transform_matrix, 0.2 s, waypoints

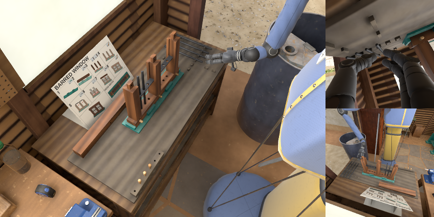R 544 -540 92, 83 -10 -55, 36 85 38, 14, tips 0 -19 177, 15 18 178, -15 17 178. Base. Camera 345 605 1239, 22 -51 -83, -91 -41 0
matrix: -0.429 0.357 0.830 0.544 0.509 0.855 -0.104 -0.540 -0.746 0.378 -0.548 0.092; gripper: 0.014; thumb: 0.000 -0.019 0.177; index: 0.015 0.018 0.178; middle: -0.015 0.017 0.178
base: 0.000 0.000 0.000

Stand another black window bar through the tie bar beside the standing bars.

matrix: -0.424 0.361 0.831 0.548 0.509 0.854 -0.111 -0.538 -0.749 0.376 -0.546 0.088
